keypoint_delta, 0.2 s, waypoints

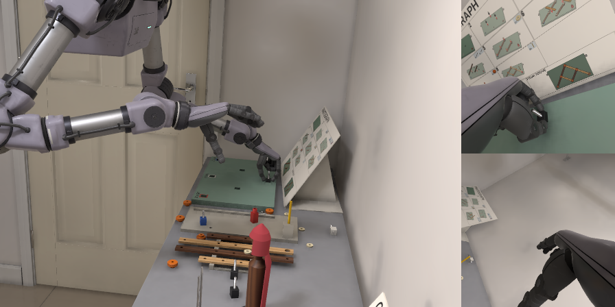R 38 344 1147, 71 71 0, 64 -64 42, 96, tips 15 -12 123, 26 105 124, 5 106 125, -16 106 122, -40 102 103. L 176 658 1745, 2 100 -1, -97 1 -23, 8, tips 15 -30 123, 22 -62 124, 5 -43 73, -11 -40 64, -27 -37 58. Base. Camera 690, 2 31 95, 100 -6 0

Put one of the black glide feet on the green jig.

R500500500i500500500m500500500r500500500 L500494500487501497513501503t500509502i501491502m500500502r500500501l500500502 B500500500
